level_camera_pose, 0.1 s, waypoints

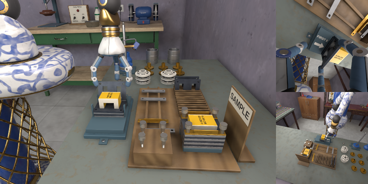R -94 258 582, -2 99 -16, -9 -16 -98, 99, tips 0 -53 147, 53 26 147, -54 26 147. Base. Camera 355, -2 47 88, 100 3 0
R476565395498599484491484402099t500500500i500500500m500500500 B500500500

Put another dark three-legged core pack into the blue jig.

R477567399498599484491484402084i488498500m512498500
